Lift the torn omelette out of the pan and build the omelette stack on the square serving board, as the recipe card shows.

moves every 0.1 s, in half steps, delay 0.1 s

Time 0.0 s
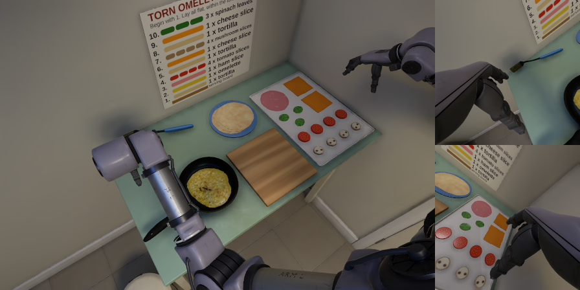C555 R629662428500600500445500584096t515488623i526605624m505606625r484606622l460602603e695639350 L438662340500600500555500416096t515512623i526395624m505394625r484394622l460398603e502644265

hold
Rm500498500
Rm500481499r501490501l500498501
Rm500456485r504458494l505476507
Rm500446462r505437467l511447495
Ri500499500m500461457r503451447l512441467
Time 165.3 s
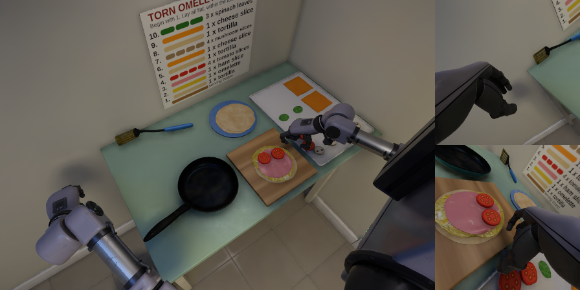C555 R575713392498600495410501544027t515517608i524575610m505543575r489540566l473538559e654655327 L400682320481595526545532416032t515477625i523430625m505430626r487430622l467429609e486652245

hold
R516498513500492500500
R534496525500484500500t500497501i500503500
R554494540500476500500
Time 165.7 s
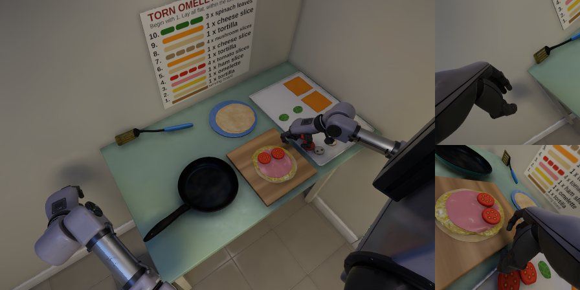C555 R577712393499600495408501540027t515517608i524576610m505543575r489540566l473538559e656654329 L399682320481595526545532416032t515477625i523430625m505430626r487430622l467429609e486652245

R566494548500470500500i500502501
R568492553500468500500
R562492550500470500500
R548494536500476500500
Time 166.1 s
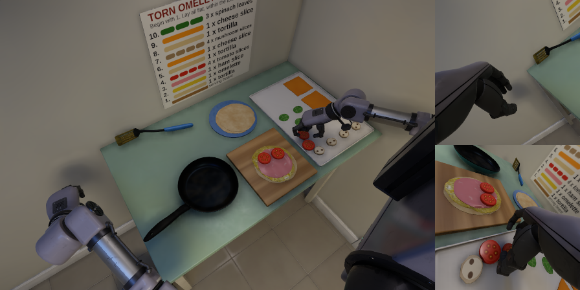C555 R591711403500600495402501519031t515515609i524578611m505543575r489540566l473538559e669638347 L400682320482595526545532416032t515477625i523430625m505430626r487430622l467429609e486652245

R534496525498484501500
R518498512498492501500
R507498506499496498500
hold
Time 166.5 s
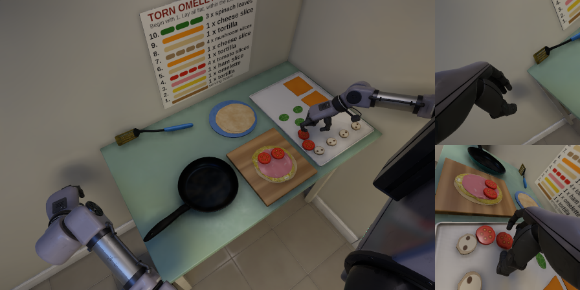C555 R597710408501600495400501509031t515515609i524578611m505543575r489540566l473538559e672628357 L400682320481595526545532416032t515477625i523430625m505430626r487430622l467429609e486652245

hold
hold
R488518512500498500500
R474536520501496502500
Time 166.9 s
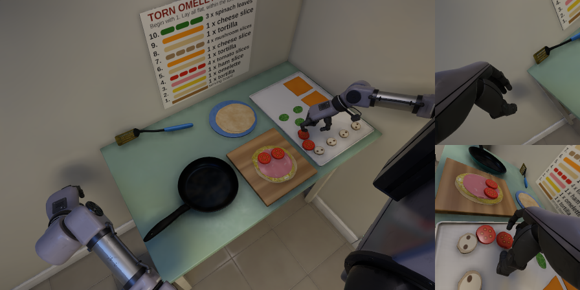C555 R597711409501600495400502508031t515515609i524578611m505543575r489540566l473538559e670631356 L400682320482595526545532416032t515477625i523430625m505430626r487430622l467429609e486652245

R467544519501496502500
R474542515500496500500
R484534509
R493524503
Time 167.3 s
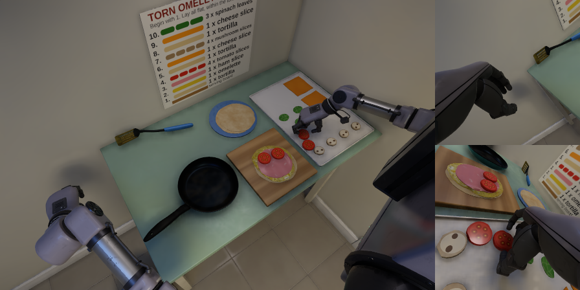C555 R591719412500600494400501505031t515515609i524578611m505543575r489540566l473538559e660642354 L400682320481595526545532416032t515477625i523430625m505430626r487430622l467429609e486652245

R500518500
R502514499
R500510500
R502508499
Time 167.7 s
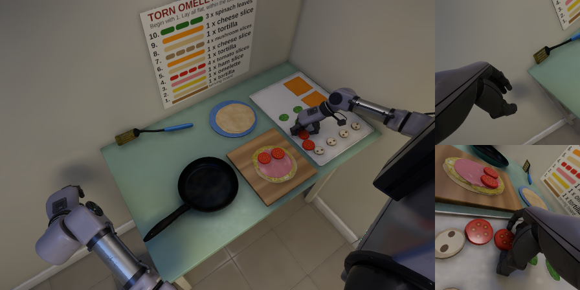C555 R591722412500600495400500505031t515514609i524578610m505543575r489540566l473538559e656645353 L400682320481595526545532416032t515477625i523430625m505430626r487430622l467429609e486652245

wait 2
R502508499500500500500t500502500i500499500
Rt501506499i500495499m500500498r500500499l500500499
Rt500509499i499491498m500500497r500500497l500500497
Rt500510499i499491498m500500497
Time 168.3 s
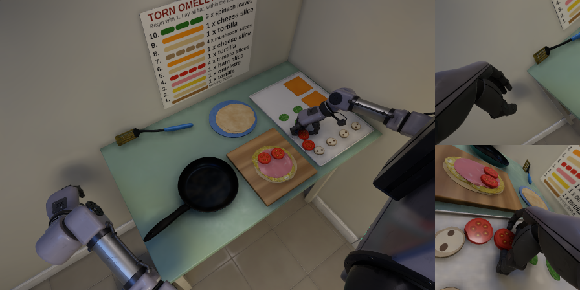C555 R591722413500600495400500505027t516517608i523574609m505543573r489540565l473538559e656645353 L400682320481595526545532416032t515477625i523430625m505430626r487430622l467429609e486652245

Rm500500497r500500497l500500498
Rt500506500i500497500m500500497r500500497l500500498
R499504498499500503500t500504500i500498500m500500497l500500498
Rt500503501i500499501m500500497r500500497l500500498
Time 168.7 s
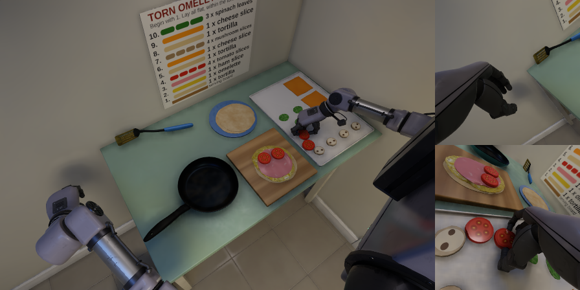C555 R591723413500600495400501505022t515520607i523571608m505543569r489540561l473538555e656645353 L400682320481595526545532416032t515477625i523430625m505430626r487430622l467429609e486652245

Rt500502501r500501498l500501499
Rr500501500
Ri500499500m500500502r500500502l500501501
R499502498t500501500m500500503r500500503l500500502
R498498496m500500503r500499503l500500502
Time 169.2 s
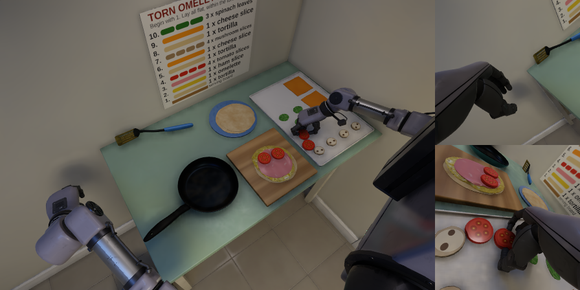C555 R591722413500600494400500505023t515520608i523572609m505543569r489541561l473539555e656645353 L400682320481595526545532416032t515477625i523430625m505430626r487430622l467429609e486652245

R499492498i500499500m500500503l500499502
R499484498i500499500r500500502l500499502
R495474493m500500502r500500502
R491468484l500500501
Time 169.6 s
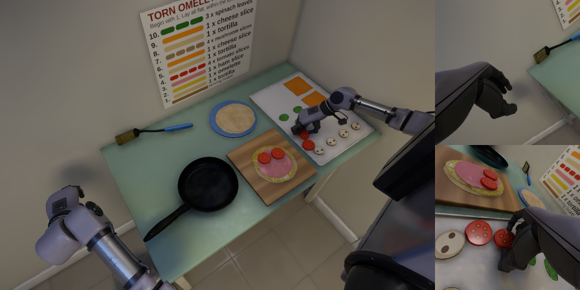C555 R591720412500600494400500505024t515520608i523573609m505543572r489540563l473538557e657644354 L400682320481595526545532416032t515477625i523430625m505430626r487430622l467429609e486652245

R480470467l500500501
R467474449
R456482432
R453490425m500500501
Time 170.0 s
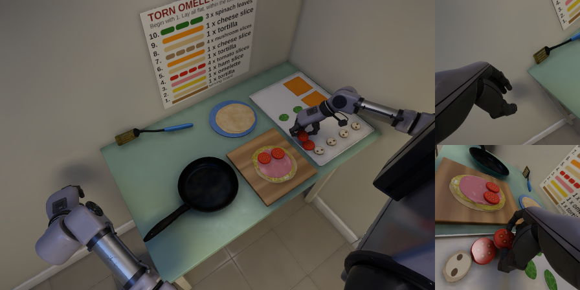C555 R585714404500600495400500505024t515519608i523573610m505543572r489540565l473538558e661643351 L400682320481595526545532416032t515477625i523430625m505430626r487430622l467429609e486652245

R450494417
R447496416
R447498416
R446500419
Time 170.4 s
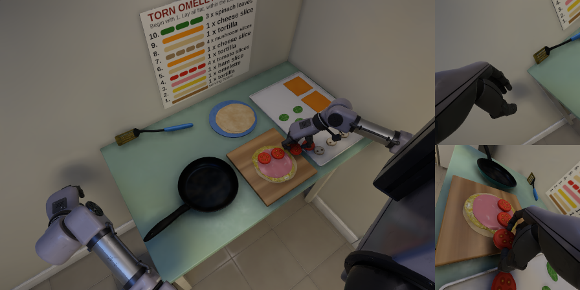C555 R574713386500600495400500505024t515519608i523573610m505543573r489540565l473538558e657651336 L400682320481595526545532416032t515477625i523430625m505430626r487430622l467429609e486652245

R454504433
R465508448500500500500
R478514464
R486518478
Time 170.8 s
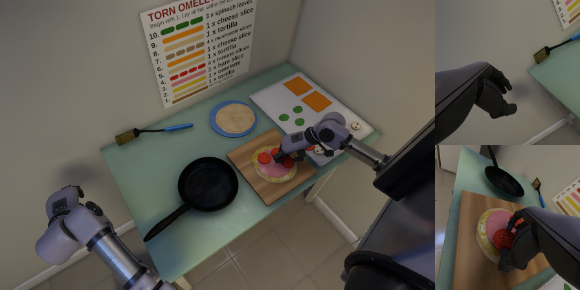C555 R565714373499600495400499505024t515519608i523573610m505543573r489540565l473538558e645660318 L400682320481595526545532416032t515477625i523430625m505430626r487430622l467429609e486652245

R494514492
hold
R500500500
hold
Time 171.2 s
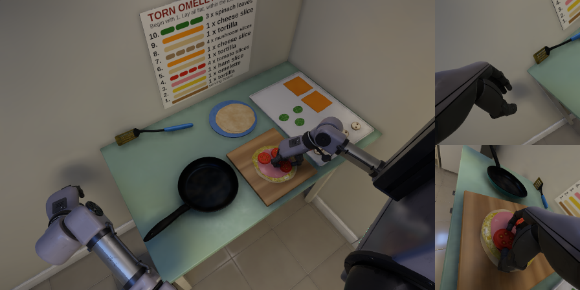C555 R564716371499600495400500505024t515519608i523573610m505543573r489540565l473538558e641661314 L400682320481595526545532416032t515477625i523430625m505430626r487430622l467429609e486652245

Rt501501500i500499500
Rt500499501i500501501r500500501
Rt500496502i500504502l500500501
Rt500495502i500506502m500500501r500500501
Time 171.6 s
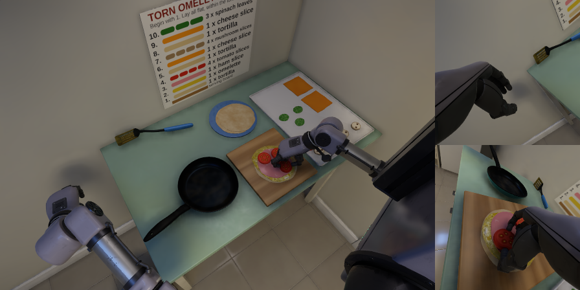C555 R564716371499600495400500505025t515519609i523574610m505543573r489540565l473537559e641661314 L400682320481595526545532416032t515477625i523430625m505430626r487430622l467429609e486652245

Rt500495502
hold
hold
hold
R503474503500504500500
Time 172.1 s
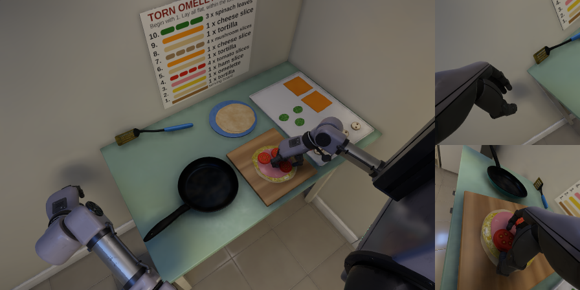C555 R564716371499600495400500505033t515513611i524579612m505543574r489540566l473538559e641661314 L400682320481595526545532416032t515477625i523430625m505430626r487430622l467429609e486652245

R509452505500508500500
R517460510500518500500
R524480516500530500500
R528492519500536500500
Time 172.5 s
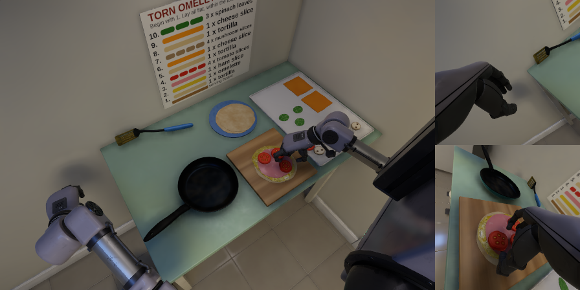C555 R567709372499600495401500515033t515513611i524579612m505543574r489540566l473538559e645660315 L400682320481595526545532416032t515477625i523430625m505430626r487430622l467429609e486652245

R528496521500536500500
R530498520500536500500
R529498518500536500500
R528498519499536498500
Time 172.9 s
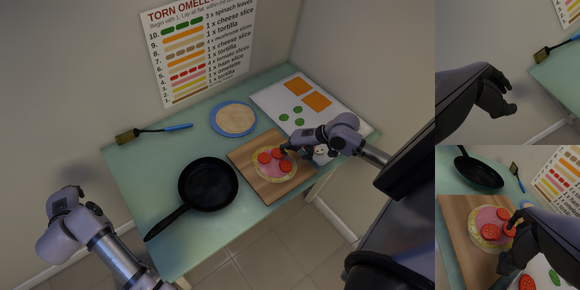C555 R573708377497600495409500541033t515513611i524579612m505543574r489540566l473538559e652656313 L400682320482595526545532416032t515477625i523430625m505430626r487430622l467429609e486652245

R528498519499536498500
R528500521502538499500
R528502519502536499500
R527504517500536500500
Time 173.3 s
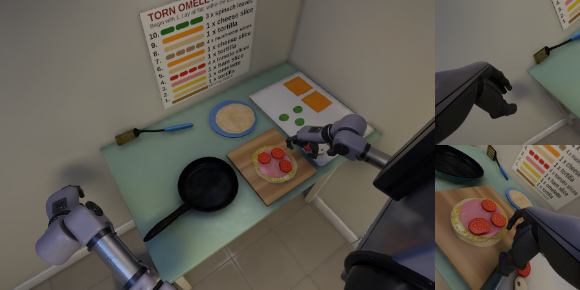C555 R579707381496600495423500564033t515513611i524579612m505543574r489540566l473538559e656654311 L400682320481595526545532416032t515477625i523430625m505430626r487430622l467429609e486652245

R524504516500536500500
R524506516501536497500
R524508516501536497500
R524506516500536500500
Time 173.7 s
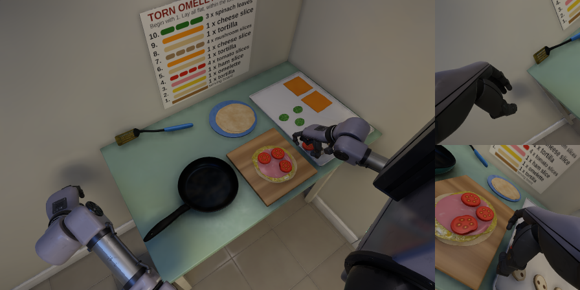C555 R585708385496600496446501584033t515513611i524579612m505543574r489540566l473538559e656654307 L400682320481595526545532416032t515477625i523430625m505430626r487430622l467429609e486652245

R524506516500536500500
R523506514501536497500
R520504516501534497500
R516504513499526498500
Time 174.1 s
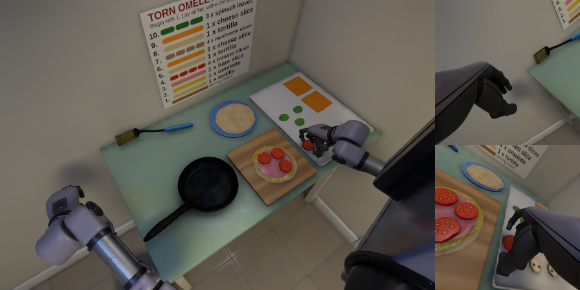C555 R589709388495600497467501594033t515513611i524579612m505543574r489540566l473538559e655654306 L400682320481595526545532416032t515477625i523430625m505430626r487430622l467429609e486652245

R512504508500518500500
R506502504500510500500
hold
R501500502
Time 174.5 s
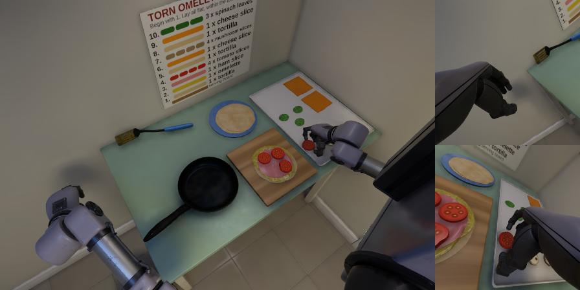C555 R591710389495600497479501598033t515513611i524579612m505543574r489540566l473538559e654655306 L400682320481595526545532416032t515477625i523430625m505430626r487430622l467429609e486652245

hold
hold
hold
R504516520502496499500
R509532537502490499500
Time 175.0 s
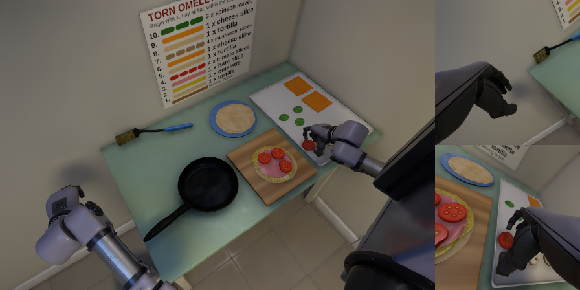C555 R592711391495600498478501597033t515513611i524579612m505543574r489540566l473538559e654655307 L400682320481595526545532416032t515477625i523430625m505430626r487430622l467429609e486652245

R508540538502490499500
R504538524
R499532509500498500500
R500522504
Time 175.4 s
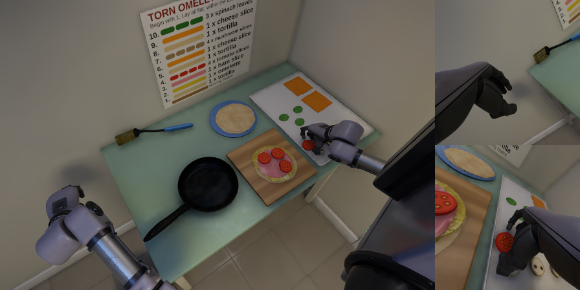C555 R593719397496600498473501596033t515513611i524579612m505543574r489540566l473538559e654655313 L400682320481595526545532416032t515477625i523430625m505430626r487430622l467429609e486652245

R501514506
R498510512
R495504519501496502500
R494500527501494502500
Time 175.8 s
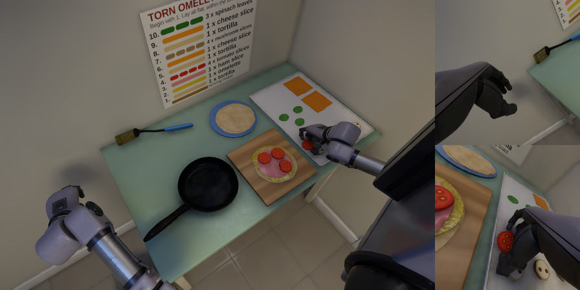C555 R592721398496600498472501596033t515513611i524579612m505543574r489540566l473538559e653656314 L400682320481595526545532416032t515477625i523430625m505430626r487430622l467429609e486652245

R495500530500492500500
R495500530500492500500
R495500530500492500500t501501500
R496500526502494499500
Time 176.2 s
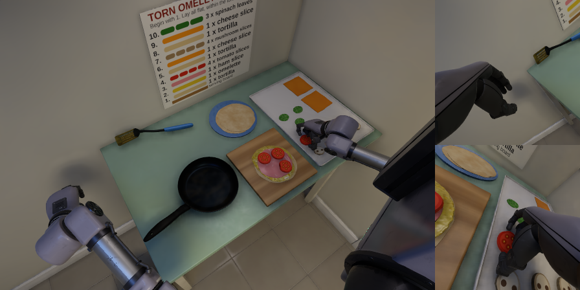C555 R591721405495600498467500594033t515513611i524579612m505543574r489540566l473538559e653656320 L400682320481595526545532416032t515477625i523430625m505430626r487430622l467429609e486652245

R498500516502496499500
R499500507500498500500
Rt499500500
hold
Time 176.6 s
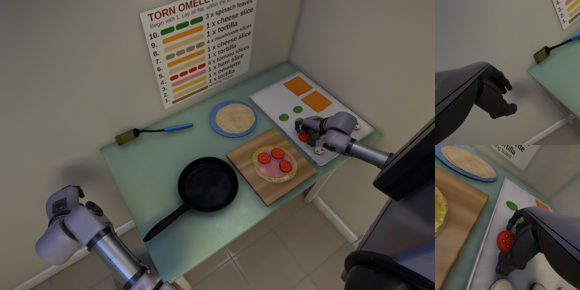C555 R591721408495600498464500593033t516514611i524579612m505543574r489540566l473538559e652656324 L400682320481595526545532416032t515477625i523430625m505430626r487430622l467429609e486652245

hold
R501486497500496500500
R503474497500490500500
R505476496500480500500
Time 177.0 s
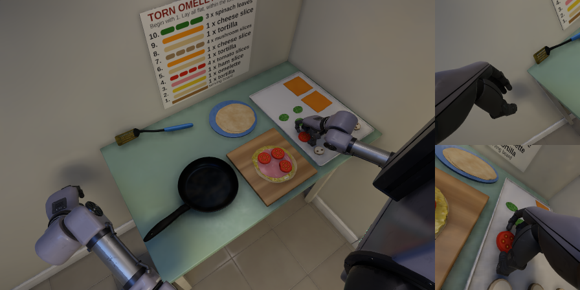C555 R591719407496600498462500593033t515514611i524579612m505543574r489540566l473538559e653656324 L399682320481595526545532416032t515477625i523430625m505430626r487430622l467429609e486652245

R506486493500470500500
R508492492500464500500
R508492492498464501500
R508492492498462501500
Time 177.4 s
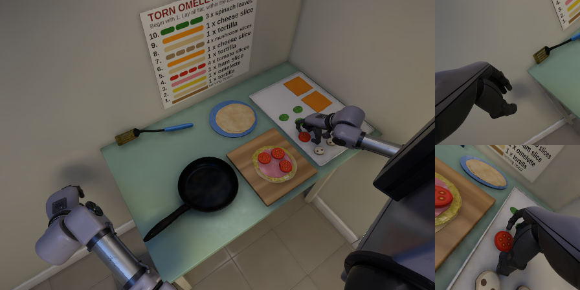C555 R592717406497600497443500582033t515514611i524579612m505543574r489540566l473538559e661651328 L400682320481595526545532416032t515477625i523430625m505430626r487430622l467429609e486652245

R508492492498462501500
R508492492500464500500
R509492492500466500500
R507494495498472501500
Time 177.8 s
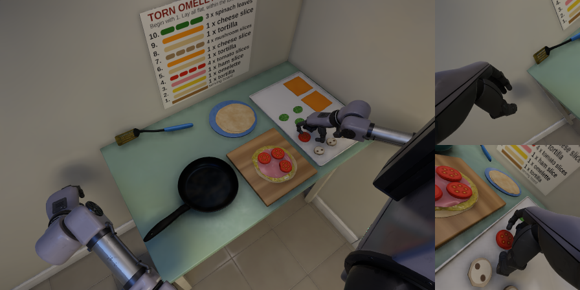C555 R594715404498600496423501563033t515514611i524579612m505543574r489540566l473538559e668643335 L400682320481595526545532416032t515477625i523430625m505430626r487430622l467429609e486652245

R506496498498480501500
hold
R501500497500496500500
hold
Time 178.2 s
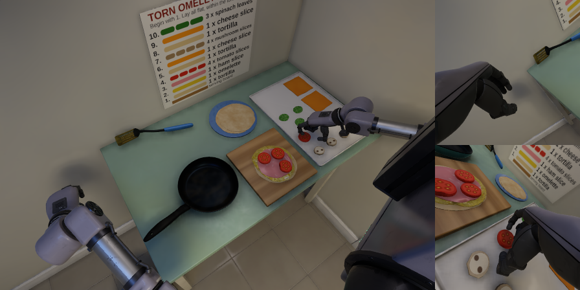C555 R595714403498600495415501553033t515514611i524579612m505543574r489540566l473538559e672638340 L400682320481595526545532416032t515477625i523430625m505430626r487430622l467429609e486652245

hold
hold
R493512518
R485526532
R482532525
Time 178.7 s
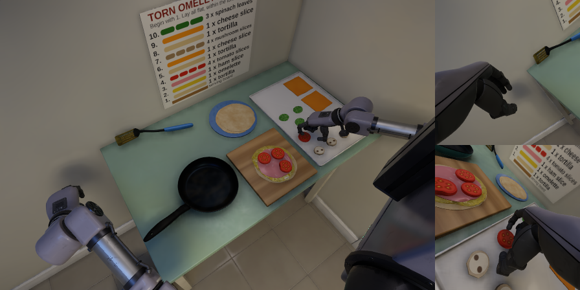C555 R594716406498600495415501553033t515514611i524579612m505543574r489540566l473538559e668642341 L400682320481595526545532416032t515477625i523430625m505430626r487430622l467429609e486652245

R489530511
R495526504
R499518503500500500500
R500510500
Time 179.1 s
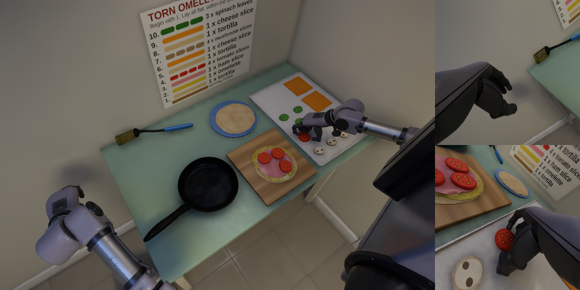C555 R592722409498600495415500553032t515514610i524579612m505543574r489540566l473538559e662646340 L400682320481595526545532416032t515477625i523430625m505430626r487430622l467429609e486652245

Rt500500501i500501501
hold
Ri500502502
Rt500502499i500499499
Rt500504500i500498500
R501508497499500498500t500508499i499493498m500500497r500500498l500500498
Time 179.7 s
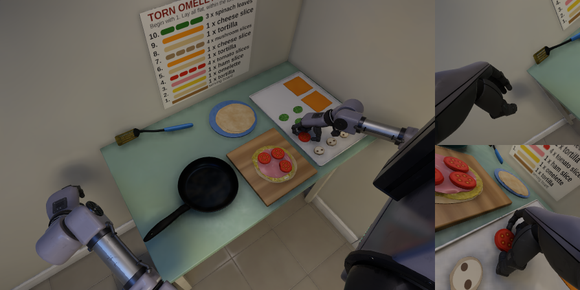C555 R592722409498600495415501553032t515514610i524578611m505543574r489540566l473538559e662647340 L400682320481595526545532416032t515477625i523430625m505430626r487430622l467429609e486652245

Rt500511498i499489497r500500497
Rt500510497m500500497r500500497l500500497
Rt501508498m500500497r500500497
R502504499t501505499i500496499m500500497r500500497l500500498
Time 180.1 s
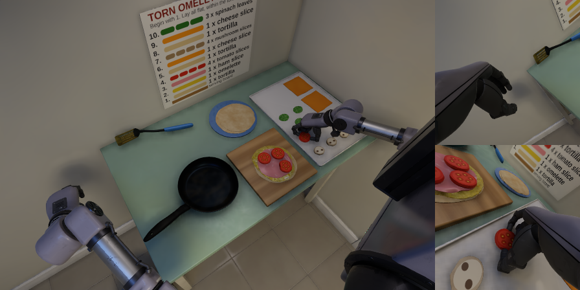C555 R592722409498600495415501553024t515519608i523573609m505543571r489540563l473538557e662647340 L400682320481595526545532416032t515477625i523430625m505430626r487430622l467429609e486652245

Rt501503500i500497500m500500497r500500497l500500498
Ri500498500m500500497l500500498
Rt501502500m500501498r500501499l500501499
Ri500498500m500500501r500501501
